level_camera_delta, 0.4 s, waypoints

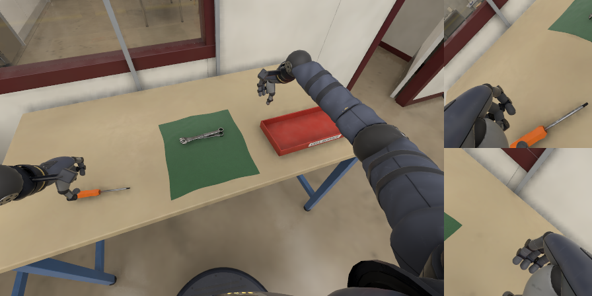R 171 497 647, -1 100 1, -34 -1 94, 41, tips 15 19 124, 21 75 125, 4 75 125, -12 76 122, -27 78 109. L -399 505 267, 0 100 0, 16 0 -99, 26, tips 16 -19 106, 16 -75 108, 7 -44 74, -10 -40 66, -21 -40 59. Base. Camera 585, 0 79 62, 100 0 0

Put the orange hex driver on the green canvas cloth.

R500500500500500500501t500500500i500501500m500501500r500500500l500500500 L500500500500500500552t498528518i504473518m497452551r497462556l498484544 B500500499
